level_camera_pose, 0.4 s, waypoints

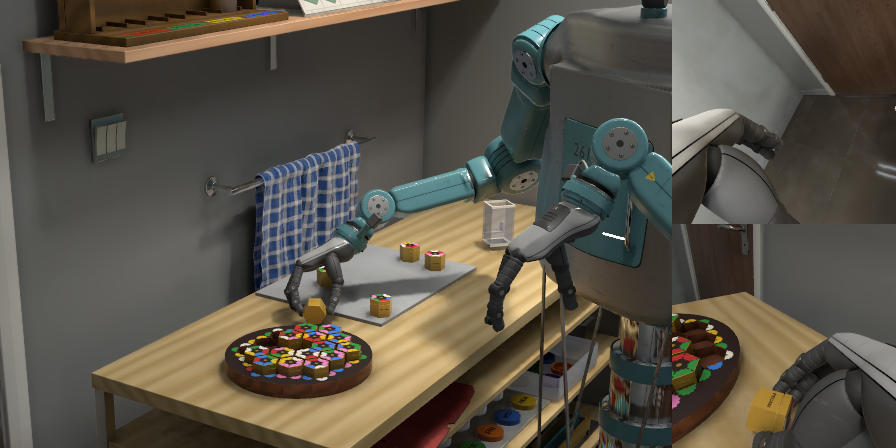R -37 736 1882, -3 81 -59, -100 0 6, 36, tips 15 19 124, 21 72 125, 4 70 125. L 246 509 1298, 0 100 0, 89 0 46, 96, tips 15 12 123, 21 -106 124, 4 -106 125. Base. Camera 767, 0 29 96, 100 0 0
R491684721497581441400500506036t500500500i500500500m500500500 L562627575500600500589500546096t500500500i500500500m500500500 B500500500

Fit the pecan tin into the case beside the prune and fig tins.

R491671721497581441400500506021t501514498i500491498m500496499
